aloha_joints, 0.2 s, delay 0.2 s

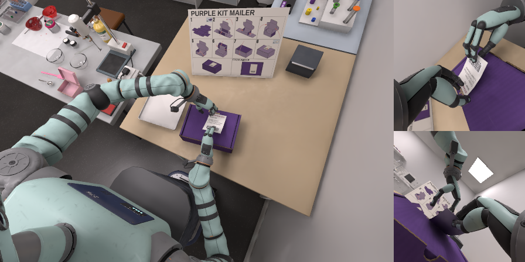R joints -6 17 -38 117 -68 -38 91, 423 -95 937, 84 10 -53, 53 7 85, 0, tips 13 36 104, 17 44 105, 4 45 104. L joints 65 27 -61 82 95 -67 0, 486 -42 934, -1 1 -100, -22 98 1, 24, tips 13 -21 105, 18 -58 105, 3 -58 106. Torso joints 307. Base. Camera 223 -221 1623, 24 25 -94, 43 -89 -13
[1.141, 0.468, -1.063, 1.424, 1.662, -1.166, 0.000, 0.30, 0.013, -0.021, 0.105, 0.018, -0.058, 0.105, 0.003, -0.058, 0.106, -0.100, 0.302, -0.660, 2.045, -1.182, -0.666, 1.587, 0.00, 0.013, 0.036, 0.104, 0.017, 0.044, 0.105, 0.004, 0.045, 0.104, 0.307, 0.000, 0.000, 0.000]

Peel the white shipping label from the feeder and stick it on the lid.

[1.153, 0.311, -1.082, 1.237, 1.600, -1.105, -0.061, 0.30, 0.013, -0.021, 0.104, 0.018, -0.058, 0.105, 0.003, -0.058, 0.105, -0.130, 0.307, -0.676, 1.972, -1.357, -0.659, 1.769, 0.00, 0.015, 0.047, 0.099, 0.016, 0.033, 0.100, 0.004, 0.041, 0.102, 0.307, 0.000, 0.000, 0.000]
